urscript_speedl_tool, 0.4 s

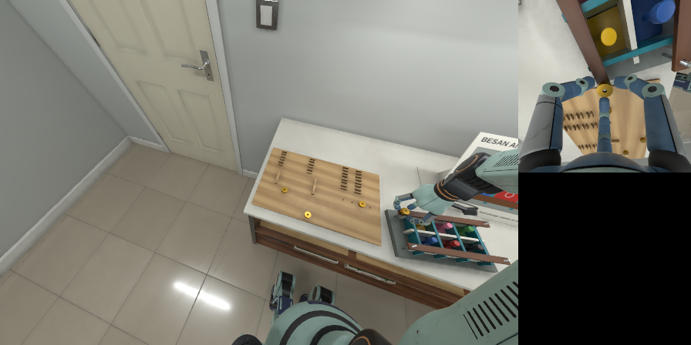R 522 587 214, 1 100 1, -86 1 -51, 34, tips 0 -25 146, 22 12 146, -22 12 146. Base. Head 19 58. Camera 1473, 0 84 54, 100 0 0

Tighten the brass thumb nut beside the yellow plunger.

speedl(in_tool([0.000, 0.000, 0.000, 0.00, 0.00, -0.01]), a=5)
rq_move(216)
set_thumb([0.000, 0.019, 0.000])
set_index([-0.014, -0.007, 0.000])
set_middle([0.014, -0.007, 0.000])
set_base([0.000, 0.000, 0.000])
set_head([0.00, 0.00])
